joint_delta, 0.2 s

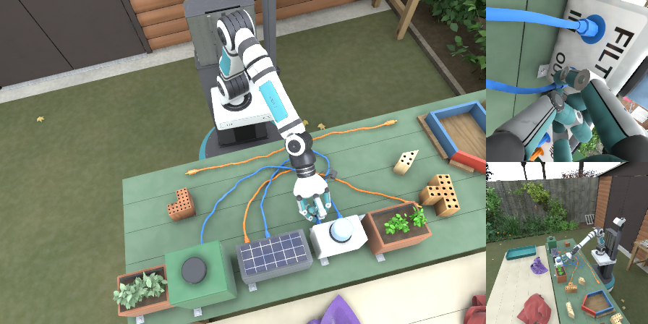R joints -19 12 107 -46 14 89, 711 181 64, 78 9 -62, 56 -53 63, 32, tips 0 30 96, 2 -16 144, 16 22 108, -15 -4 143, 16 4 113. Torso joints 428. Base. Camera 986 -10 1028, -48 -1 -88, 16 98 -10

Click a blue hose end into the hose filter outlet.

R503513485489494509485t500498505i496517496m500501500r518500495l503502494 B500500500
